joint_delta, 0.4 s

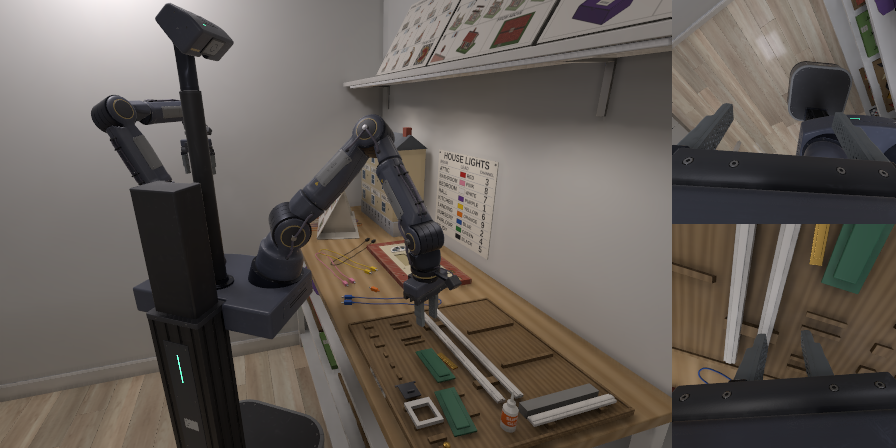R joints 53 27 -62 107 52 49 -17, 17 -598 945, 10 -6 -99, -82 55 -12, 37. L joints -6 -9 -4 99 -21 91 2, 322 311 1231, 0 0 -100, 0 -100 0, 110. Torso joints 588. Base. Camera -807 -672 1471, 89 34 -32, 34 -94 -3

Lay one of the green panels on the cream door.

R697573527386570598504500 L500500500502499498501500 T501 B500500500
